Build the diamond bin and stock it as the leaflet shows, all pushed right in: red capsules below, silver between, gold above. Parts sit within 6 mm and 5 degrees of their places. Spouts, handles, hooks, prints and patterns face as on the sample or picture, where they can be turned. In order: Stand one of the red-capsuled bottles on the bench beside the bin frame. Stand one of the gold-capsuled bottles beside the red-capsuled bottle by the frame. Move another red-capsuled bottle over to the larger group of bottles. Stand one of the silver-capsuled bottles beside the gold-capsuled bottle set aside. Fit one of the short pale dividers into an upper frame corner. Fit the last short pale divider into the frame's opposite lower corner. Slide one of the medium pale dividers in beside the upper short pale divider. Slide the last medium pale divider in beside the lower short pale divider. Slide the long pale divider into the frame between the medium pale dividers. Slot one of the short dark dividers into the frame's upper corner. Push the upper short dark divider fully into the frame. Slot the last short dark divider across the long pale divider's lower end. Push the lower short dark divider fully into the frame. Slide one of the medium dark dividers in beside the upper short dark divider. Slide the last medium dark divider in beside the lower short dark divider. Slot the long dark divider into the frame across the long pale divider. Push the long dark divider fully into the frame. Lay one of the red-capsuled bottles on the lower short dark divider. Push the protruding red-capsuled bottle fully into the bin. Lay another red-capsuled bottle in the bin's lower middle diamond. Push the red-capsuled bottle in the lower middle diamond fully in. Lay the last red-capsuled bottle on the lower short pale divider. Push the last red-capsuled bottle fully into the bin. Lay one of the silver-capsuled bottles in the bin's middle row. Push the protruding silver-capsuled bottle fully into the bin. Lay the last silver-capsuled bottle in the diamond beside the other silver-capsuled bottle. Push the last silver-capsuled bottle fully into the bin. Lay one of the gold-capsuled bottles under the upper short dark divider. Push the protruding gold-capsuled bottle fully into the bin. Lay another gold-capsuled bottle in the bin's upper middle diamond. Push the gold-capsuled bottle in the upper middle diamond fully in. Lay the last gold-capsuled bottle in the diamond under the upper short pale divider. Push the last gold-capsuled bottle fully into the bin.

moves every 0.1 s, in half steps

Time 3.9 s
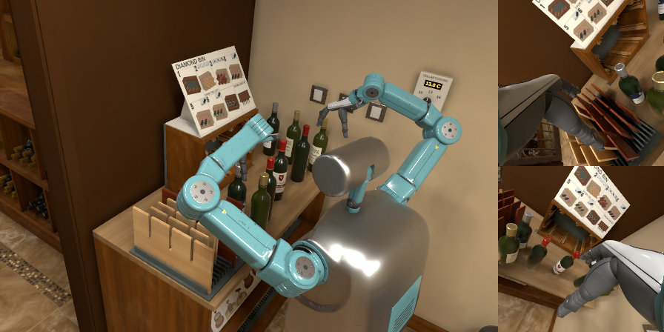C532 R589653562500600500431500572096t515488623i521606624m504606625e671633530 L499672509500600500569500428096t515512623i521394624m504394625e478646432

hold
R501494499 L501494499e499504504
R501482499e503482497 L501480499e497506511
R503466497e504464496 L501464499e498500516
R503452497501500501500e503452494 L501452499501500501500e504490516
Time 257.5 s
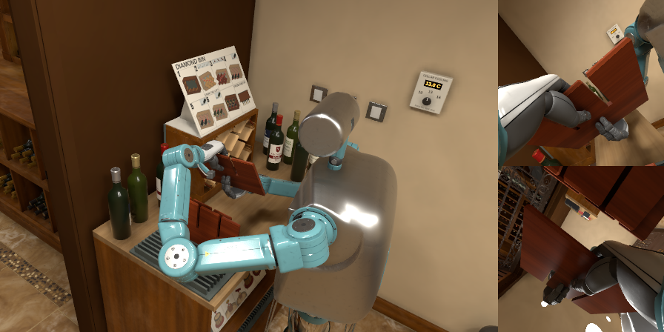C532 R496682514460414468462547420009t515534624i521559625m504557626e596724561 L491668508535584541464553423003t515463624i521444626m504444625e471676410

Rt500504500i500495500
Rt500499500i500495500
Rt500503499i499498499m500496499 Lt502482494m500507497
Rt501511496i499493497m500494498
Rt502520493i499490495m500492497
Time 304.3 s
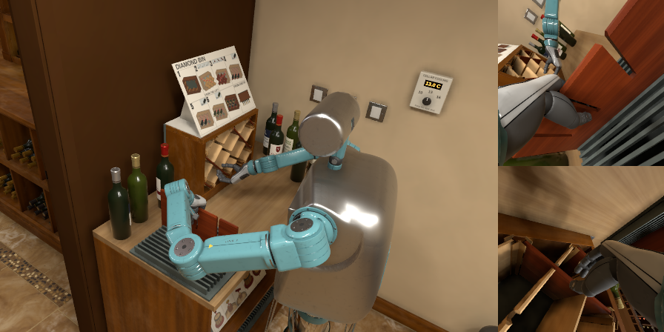C532 R490731602419499559459573445018t515531624i521563625m504563625e604687592 L468733515487599509445501416005t515465624i521446625m504445625e475687424

Li499513495m500505497
hold
Lt502481493i498514494m501506497
hold
Lm501505498
hold
R510500493t500495500i500505500m500504500 L500496500
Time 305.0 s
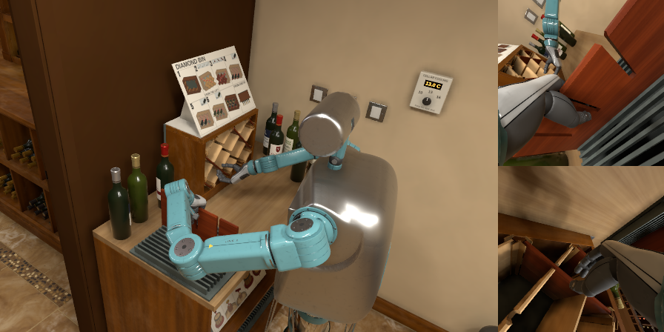C532 R490731602419499559459573445018t515531624i521563625m504563625e604687592 L468733515487599509445501416004t515464624i521446625m505445625e475687424

R530500479 L500486500
R544496471492498500500 L500472500
R546490472477494500500 L500462500
R536486476467492501500m500501500 L500458500e490474501
R524486482463490500500 L501456501499500499500
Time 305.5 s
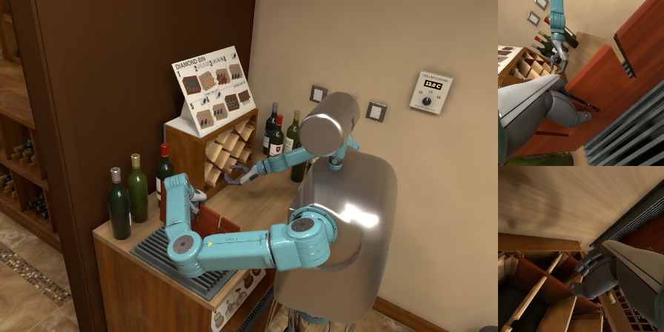C532 R499729595417508556461564434027t515526624i521568625m504567625e612679593 L468726515487599509445501416004t515464624i521446626m505445625e474683423

R520486486463490500500 L501456501
R519484487463490500500 L500456500
R519486487463490500500 L500456500
R517484489462490501500 L500456500
R519486490462490501500 L503456500
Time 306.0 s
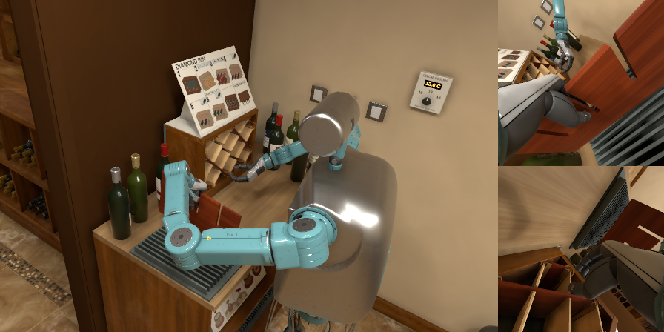C532 R504726591413526542469536412027t515526624i521568625m504568625e615667595 L468715515488599509445501416004t515464624i521446625m505445625e472678424

R519486490465490501500 L503454500
R517486489465490501500 L504456501500500497500
R519488487463490500500 L508464503504498493500
R520488489463490500500 L515476507509496489500
R517488489463490500500 L521486510511496486500
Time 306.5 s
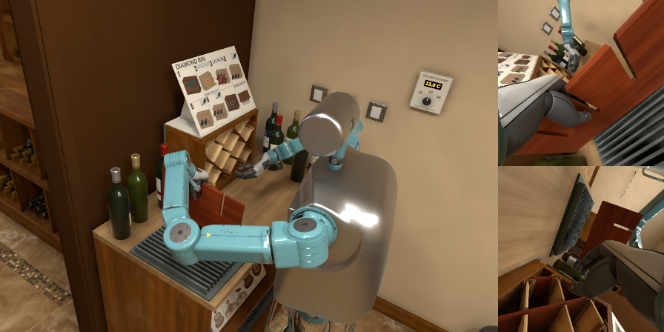C532 R509723587410537522477504403027t515526624i521568625m504568625e615660595 L471705516492599512447506416004t515464624i521446625m505445625e472675424

R517488489463490500500 L524490510511496486500
R517488489463490500500 L525492509513496485500
R517488489463490500500 L524490510513496485500
R517488489463490500500 L523490509513496485500e503516489
R517488489463490500500 L523490509513496485500e503516489
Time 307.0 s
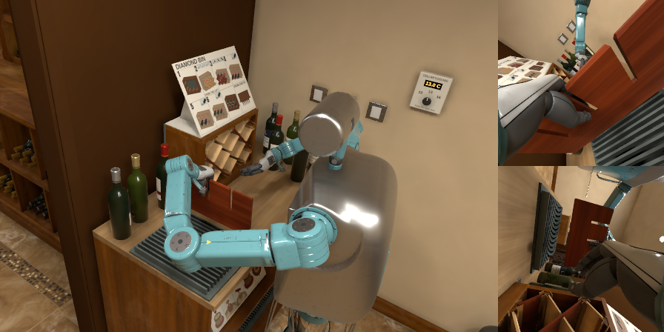C532 R514720583409542500486470406027t515526624i521568625m504568625e615663595 L477703520505597523452523415004t515464624i521446625m505445625e473680422

R517490489463490500500 L521490510514496483500e504518490
R517488489465492498500 L522488512513496485500
R517488489463492497500 L522488512513496485500
R517490489462490498500 L521486510514496486500
R516490487463490500500 L520486509514496486500
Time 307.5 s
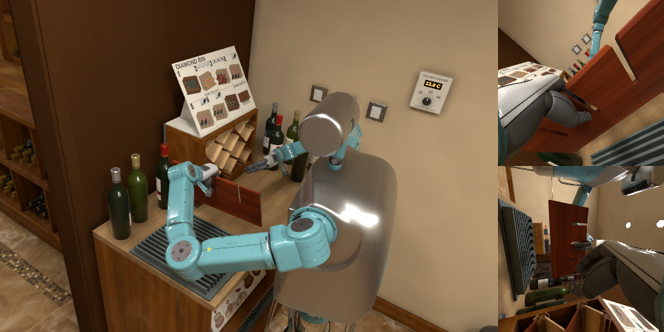C532 R519716579411540477493439421027t515526624i521568625m504568625e615669594 L484700523517592536459540418004t515464624i521446625m505445625e474685420

R516490487463490500500 L520486509513496485500
R517490489463490500500 L518486510514494483500
R517492489463492500500 L518486510514496483500
R516492487463492500500 L518486507513496485500
R516492487463490500500 L517486506514496486500
